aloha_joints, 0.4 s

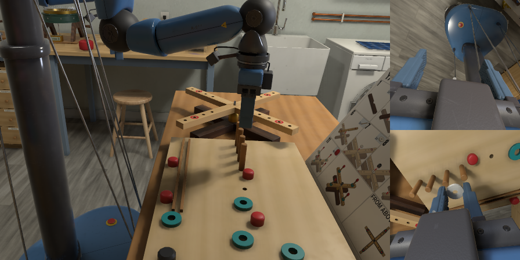R joints 42 -1 107 -1 -106 -8, 338 -447 149, 0 -1 -100, -56 -83 1, 29. L joints -7 -46 141 0 -96 7, 165 206 175, 0 0 -100, 0 -100 0, 94. Torso joints 840. Base. Camera -48 -1035 438, 36 83 -42, 92 -39 3
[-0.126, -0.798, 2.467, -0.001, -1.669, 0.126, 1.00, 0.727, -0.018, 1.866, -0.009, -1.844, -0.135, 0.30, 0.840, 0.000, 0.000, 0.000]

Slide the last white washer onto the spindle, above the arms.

[-0.121, -0.798, 2.467, 0.000, -1.669, 0.121, 1.00, 0.385, -0.048, 1.893, 0.002, -1.843, -0.062, 0.01, 0.840, 0.000, 0.000, 0.000]
